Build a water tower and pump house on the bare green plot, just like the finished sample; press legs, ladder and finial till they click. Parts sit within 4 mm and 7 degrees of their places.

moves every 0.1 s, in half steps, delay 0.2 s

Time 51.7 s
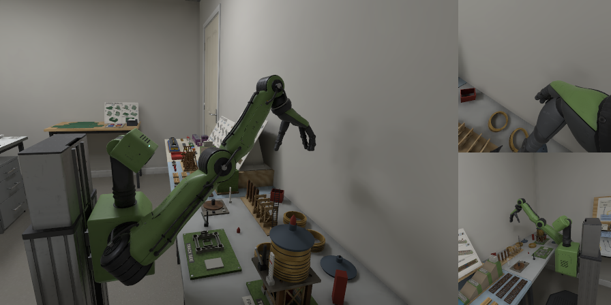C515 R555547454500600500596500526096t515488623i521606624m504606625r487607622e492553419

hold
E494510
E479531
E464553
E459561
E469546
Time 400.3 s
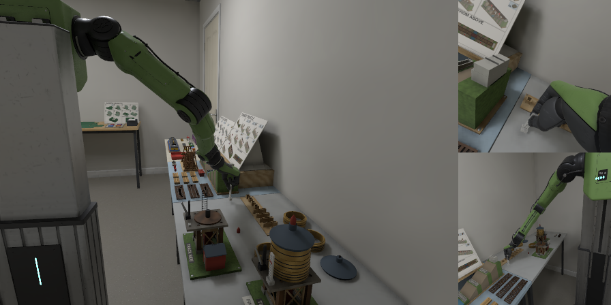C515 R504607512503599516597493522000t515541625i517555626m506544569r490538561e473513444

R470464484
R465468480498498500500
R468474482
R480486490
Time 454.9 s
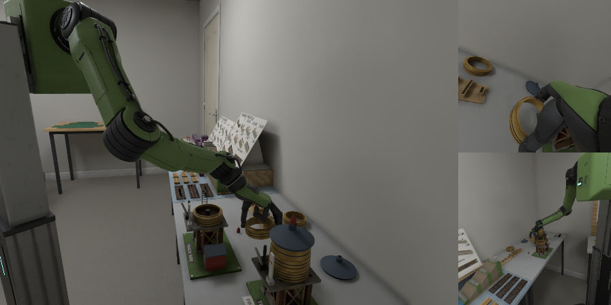C515 R522596420511599495599488487088t515497625i524600625m506600625r490543556e449521372

R426454527498470503500
R423472525500472507500
R418488522500472512500
R414502517500474514500
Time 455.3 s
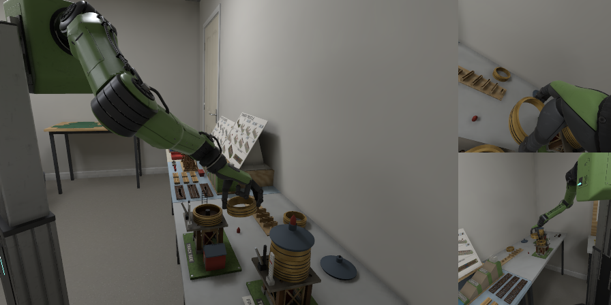C515 R505584426510599496599491513088t515497625i524600625m506600625r490543556e453506362

R415508515500474514500
R426508513501478513500
R445506508504484509500
R470504503501490506500
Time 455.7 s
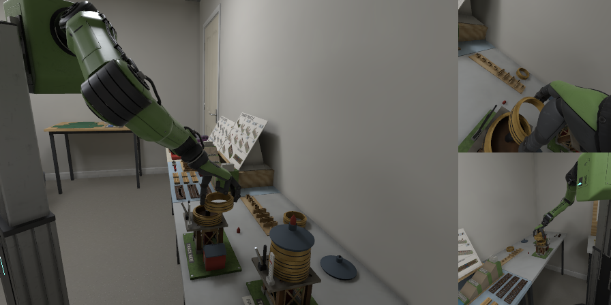C515 R488585429501600498596500529088t515497625i524600625m506600625r490543556e450503358

hold
hold
R500500500
hold
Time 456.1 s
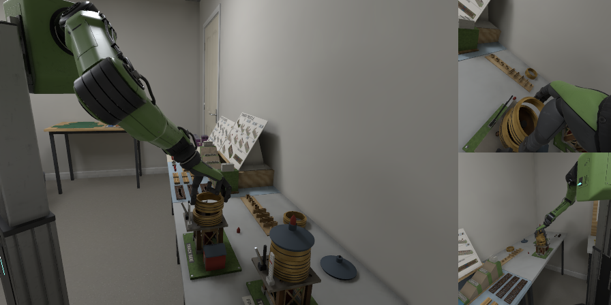C515 R486586429500600498595501532088t515497625i524600625m506600625r490543556e449502357

R497504501500498500500
R494508501499492502500
R494510501497488501500
R494508501498486499500
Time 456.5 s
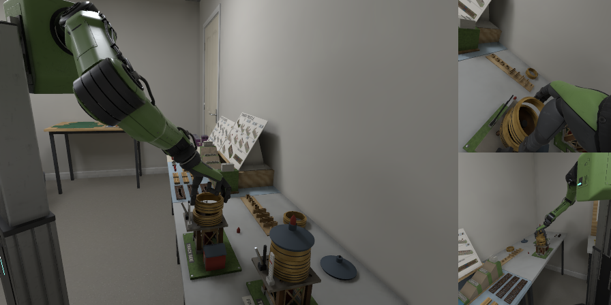C515 R485587430499600498594501535088t515497625i524600625m506600625r490543556e448503357

R496506502500488500500
R497504501500490500500
R498504499500490500500
R500504500500490500500
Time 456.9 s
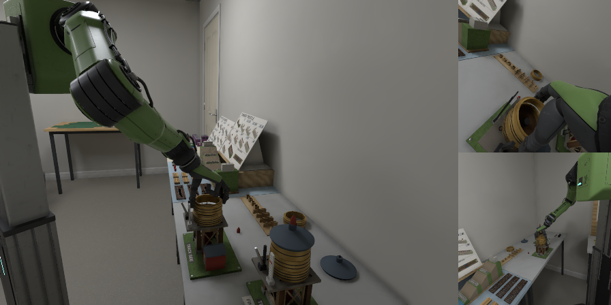C515 R484588430500600497590501543088t515497625i524600625m506600625r490543556e448503357

R500504500500492500500
R500504500500494500500
R499504502500492500500
R499504502500492500500
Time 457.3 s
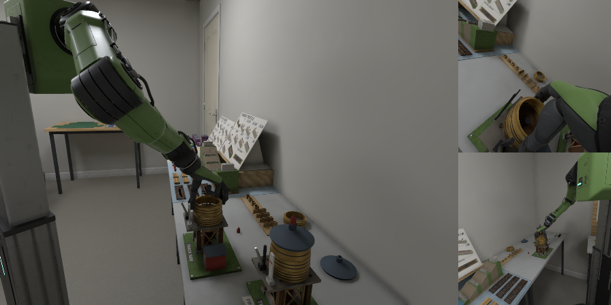C515 R484589430500600497587501548088t515497625i524600625m506600625r490543556e448502357

R500504500500492500500
R500506500500492500500
R500506500500492500500
R500504500500494500500
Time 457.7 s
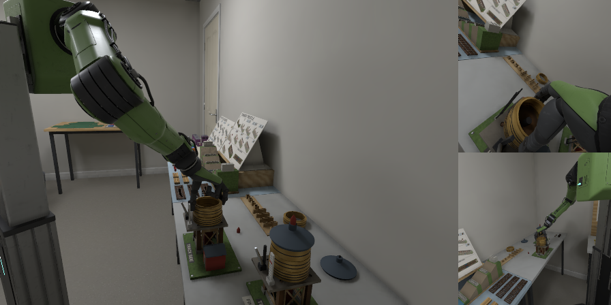C515 R484590430500600497584501554088t515497625i524600625m506600625r490543556e448502357

R498502499500496500500
hold
hold
Rt501509501i499495501m500495501
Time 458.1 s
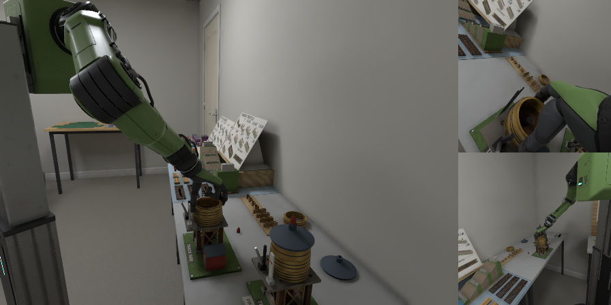C515 R484591430501600498583501556091t515495625i524601625m506601625r490543556e448502357

Rt500504501i500498501m500498501
Rt500499500i500501500m500501500
Rt500498500i500502500m500502500
Rt500498500i500503500m500503500
Rt500497500i500503500m500504500
Rt500496499i500503499m500504500r500499504
Rt500496499i500501500r500497506
Rr500498507
Rr500499506
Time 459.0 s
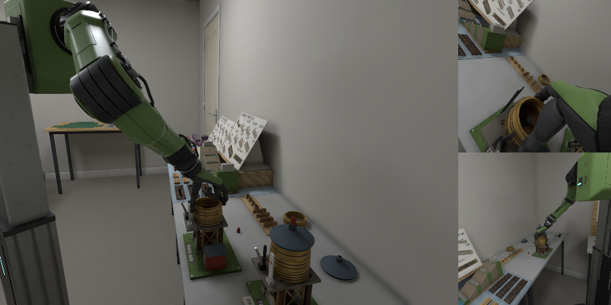C515 R484591430501600498583501556096t515491624i524605625m506606625r490542558e448502357

Rt500499500
R499490502r500500502
R499476502497500501500r500500501
R499466502494500501500r500500501
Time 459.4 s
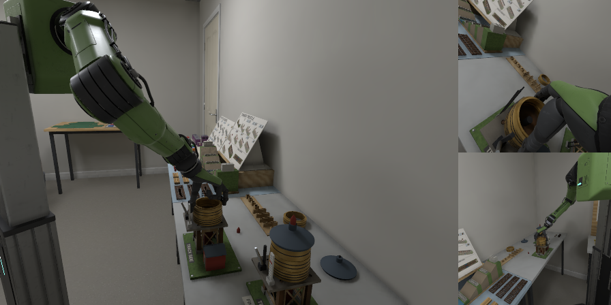C515 R484591430501600497583501556096t515489623i524606624m506606625r490540565e449501357

R501464503493500500500
R503468502492500497500
R507474504493502496500
R515482507497506493500
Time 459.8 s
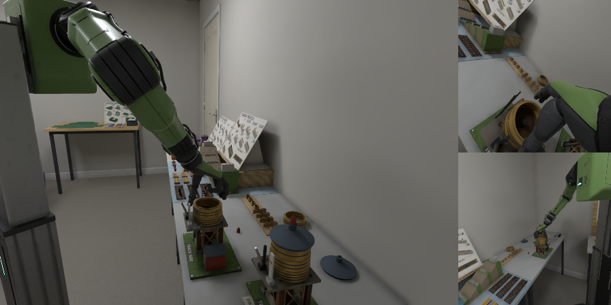C515 R485584430500600493583503556096t515488623i524606624m506606625r490540566e459491359

R524488510503510492500
R539492517506514490500
R553494524510520487500
R570496532514526485500
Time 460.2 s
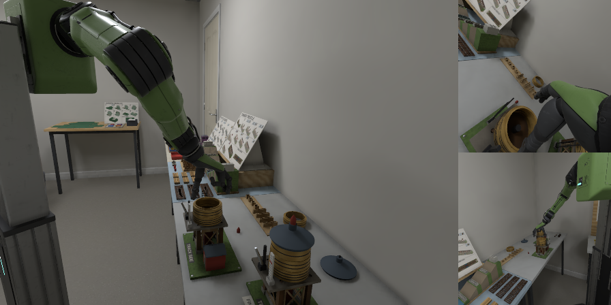C515 R489580432505600493586500552096t515488623i524606624m506606625r490540566e459493360

R581498541516530486500
R591498547516534486500
R599496552514536490500
R604496556514534492500
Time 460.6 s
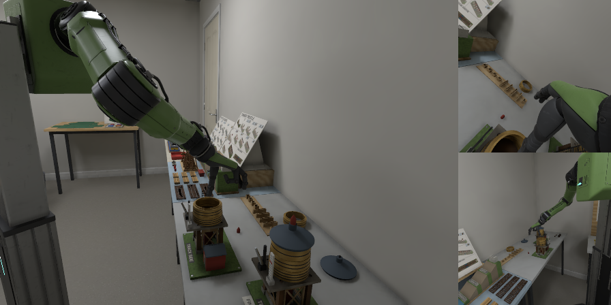C515 R504580439514599501593487533096t515488623i524606624m506606625r490540566e451512365

R605496554514534497500
R608496551513532499500
R606494550512530503500
R607494548513530506500
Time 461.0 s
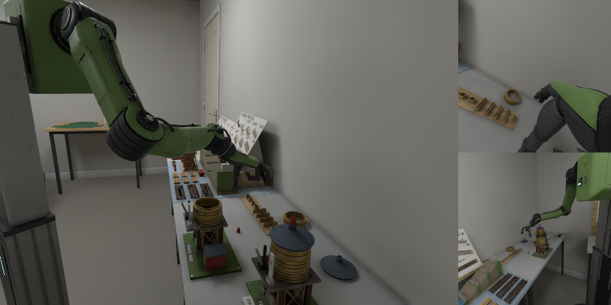C515 R525580450518598506598481507096t515488623i524606624m506606625r490540566e452529386

R608492546515530507500
R606492545514528508500
R605490544515528510500
R593488537517524511500
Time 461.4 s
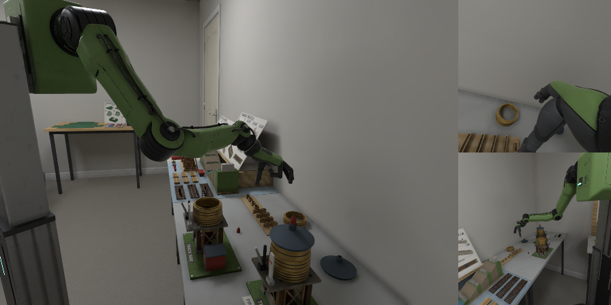C515 R547579461515598512598487484096t515488623i524606624m506606625r490540566e462532412

R577488527516520508500
R555490518513514506500
R536490511510510504500
R517494503
